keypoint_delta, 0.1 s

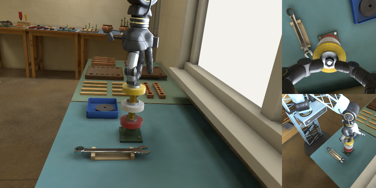R -3 231 752, -1 100 0, 21 0 98, 21, tips 0 -23 158, 30 122 159, 0 21 160, -30 122 159. Camera 441, 3 34 94, 100 -8 0

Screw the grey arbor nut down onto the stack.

R500500500517499504484499496t500500499i500503497m500500500r500503497
